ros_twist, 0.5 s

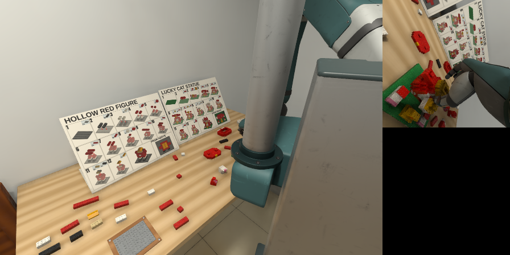R 382 275 101, 42 -12 -90, 33 94 3, 37, tips 14 13 124, 15 84 125, 6 45 69. Base. Camera -351 130 533, 75 46 -47, 51 -86 -3

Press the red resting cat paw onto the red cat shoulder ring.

twist: {linear: {x: 0.022, y: -0.011, z: 0.066}, angular: {x: 0.09, y: 0.29, z: -0.36}}
gripper: {position: 0.007}
thumb: {thumb_x: 0.003, thumb_y: 0.036, thumb_z: -0.004}
index: {index_x: 0.001, index_y: -0.029, index_z: -0.003}
middle: {middle_x: 0.000, middle_y: -0.002, middle_z: 0.003}
cmd_vel: {linear: {x: 0.000, y: 0.000}, angular: {z: 0.000}}
